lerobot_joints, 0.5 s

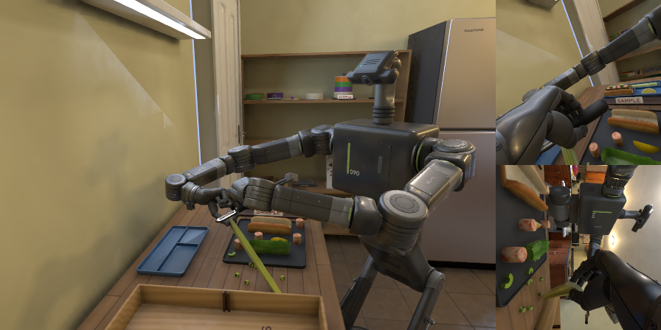R joints 76 40 -79 51 -25 108 24, 484 -194 997, 5 86 -51, -91 25 33, 8, tips 15 33 124, 23 55 125, 6 55 126, -10 43 56, -22 42 51. L joints 78 7 -72 64 134 -65 -51, 437 -160 1052, -40 -44 -81, 8 86 -51, 19, tips 15 -30 123, 22 -65 126, 4 -64 126, -11 -63 122, -24 -50 105. Torso joints 308. Base. Camera 967 535 1404, -58 -77 -26, -79 61 -2
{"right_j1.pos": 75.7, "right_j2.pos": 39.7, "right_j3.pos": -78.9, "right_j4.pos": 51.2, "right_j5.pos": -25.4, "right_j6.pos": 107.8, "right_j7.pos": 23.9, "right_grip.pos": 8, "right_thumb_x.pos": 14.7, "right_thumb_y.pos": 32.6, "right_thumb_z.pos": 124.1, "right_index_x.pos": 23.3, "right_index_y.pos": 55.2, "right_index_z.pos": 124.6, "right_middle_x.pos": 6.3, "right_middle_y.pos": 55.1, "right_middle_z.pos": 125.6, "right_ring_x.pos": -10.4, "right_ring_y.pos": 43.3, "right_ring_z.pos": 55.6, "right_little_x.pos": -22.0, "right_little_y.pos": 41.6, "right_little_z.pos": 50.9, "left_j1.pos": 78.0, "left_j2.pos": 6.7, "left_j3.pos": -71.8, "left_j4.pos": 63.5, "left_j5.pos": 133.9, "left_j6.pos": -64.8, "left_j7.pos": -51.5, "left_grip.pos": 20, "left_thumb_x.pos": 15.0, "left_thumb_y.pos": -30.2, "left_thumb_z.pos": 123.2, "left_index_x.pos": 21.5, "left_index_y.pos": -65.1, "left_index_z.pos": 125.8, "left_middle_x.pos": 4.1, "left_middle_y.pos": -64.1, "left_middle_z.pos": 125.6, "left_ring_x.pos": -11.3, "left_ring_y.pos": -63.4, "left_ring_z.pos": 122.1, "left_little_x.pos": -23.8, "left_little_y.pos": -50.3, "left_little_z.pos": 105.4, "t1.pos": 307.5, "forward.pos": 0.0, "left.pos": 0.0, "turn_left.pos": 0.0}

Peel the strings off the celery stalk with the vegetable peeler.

{"right_j1.pos": 75.6, "right_j2.pos": 39.7, "right_j3.pos": -79.0, "right_j4.pos": 51.1, "right_j5.pos": -25.5, "right_j6.pos": 107.8, "right_j7.pos": 23.9, "right_grip.pos": 0, "right_thumb_x.pos": 14.2, "right_thumb_y.pos": 44.8, "right_thumb_z.pos": 120.3, "right_index_x.pos": 22.7, "right_index_y.pos": 51.7, "right_index_z.pos": 123.4, "right_middle_x.pos": 6.3, "right_middle_y.pos": 50.3, "right_middle_z.pos": 124.0, "right_ring_x.pos": -10.7, "right_ring_y.pos": 43.6, "right_ring_z.pos": 55.4, "right_little_x.pos": -21.5, "right_little_y.pos": 41.6, "right_little_z.pos": 50.9, "left_j1.pos": 78.6, "left_j2.pos": 6.9, "left_j3.pos": -73.6, "left_j4.pos": 64.5, "left_j5.pos": 133.8, "left_j6.pos": -63.2, "left_j7.pos": -51.1, "left_grip.pos": 5, "left_thumb_x.pos": 15.7, "left_thumb_y.pos": -57.1, "left_thumb_z.pos": 112.4, "left_index_x.pos": 20.3, "left_index_y.pos": -52.7, "left_index_z.pos": 121.9, "left_middle_x.pos": 4.0, "left_middle_y.pos": -55.7, "left_middle_z.pos": 122.1, "left_ring_x.pos": -11.0, "left_ring_y.pos": -57.8, "left_ring_z.pos": 120.4, "left_little_x.pos": -24.2, "left_little_y.pos": -50.6, "left_little_z.pos": 106.0, "t1.pos": 308.1, "forward.pos": 0.1, "left.pos": 0.0, "turn_left.pos": 0.0}
